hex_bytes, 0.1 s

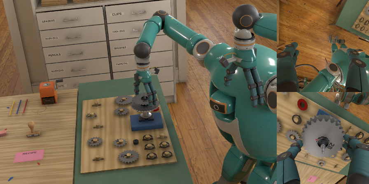R -40 938 1698, -2 100 -2, 57 0 -82, 105, tips 0 -62 146, 12 60 147, -12 60 148. L 269 622 1127, 0 100 0, -42 0 91, 126, tips 0 75 145, 12 -74 147, -12 -74 147. Base. Camera 1092, -3 47 88, 100 7 0

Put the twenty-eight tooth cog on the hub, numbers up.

8017FE82A80080080048C800800800800800800800800800800800800800800800000800800800800800800800800800800800800
